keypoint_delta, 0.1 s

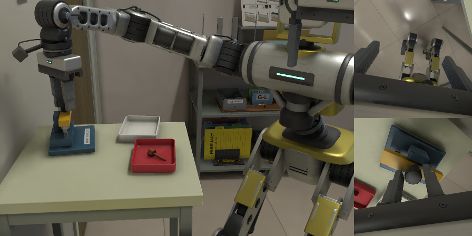R -271 312 842, 0 100 0, -77 0 64, 34. L 251 155 608, 0 100 0, -77 0 64, 110. Base. Camera 418, 0 38 92, 100 0 0

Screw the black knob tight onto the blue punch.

R500500500488500510512500491 L500500500 B500500500
